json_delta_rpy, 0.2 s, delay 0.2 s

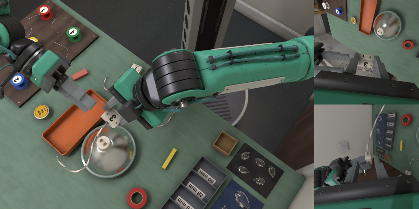R 451 -450 1236, 58 64 -50, -30 -41 -86, 37. L 469 -393 1208, -12 -57 -81, 65 57 -50, 37. Camera 710 -331 1776, -40 4 -92, 15 99 -2

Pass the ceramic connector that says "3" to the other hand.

{"right": {"position": {"x": 10.5, "y": 12.2, "z": -11.5}, "rotation": {"roll": -0.6, "pitch": -0.3, "yaw": 0.0}}, "left": {"grip": 0.00}}
